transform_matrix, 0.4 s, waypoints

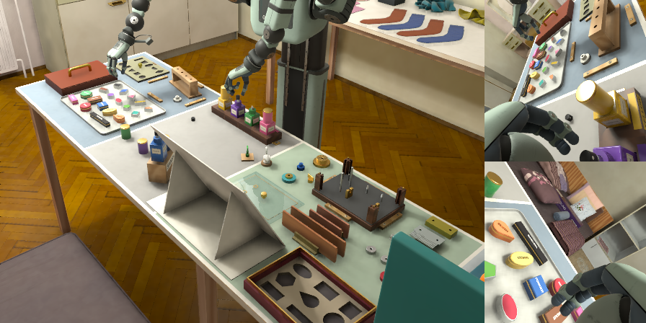R 473 -486 116, 9 -2 -100, 99 -8 9, 24, tips 12 21 105, 20 57 106, 5 58 106, -8 34 55. L 354 -12 119, 0 0 -100, -40 92 0, 24, tips 12 -21 105, 20 -57 105, 5 -58 105, -9 -34 55. Base. Camera 1724 952 942, -68 -47 -56, -57 82 0
right matrix: 0.081 0.992 0.093 0.473 0.997 -0.079 -0.022 -0.486 -0.014 0.094 -0.995 0.116; gripper: 0.024; thumb: 0.012 0.021 0.105; index: 0.020 0.057 0.106; middle: 0.005 0.058 0.106; ring: -0.008 0.034 0.055
left matrix: -0.918 -0.396 0.000 0.354 -0.395 0.918 -0.005 -0.012 0.002 -0.004 -1.000 0.119; gripper: 0.024; thumb: 0.012 -0.021 0.105; index: 0.020 -0.057 0.105; middle: 0.005 -0.058 0.105; ring: -0.009 -0.034 0.055
base: 0.000 0.000 0.000

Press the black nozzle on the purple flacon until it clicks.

right matrix: 0.081 0.992 0.093 0.473 0.997 -0.079 -0.022 -0.486 -0.015 0.094 -0.995 0.116; gripper: 0.025; middle: 0.005 0.059 0.106
left matrix: -0.918 -0.396 -0.008 0.354 -0.396 0.918 -0.009 -0.012 0.011 -0.005 -1.000 0.119; gripper: 0.020; thumb: 0.012 -0.024 0.105; index: 0.020 -0.055 0.105; middle: 0.005 -0.056 0.105
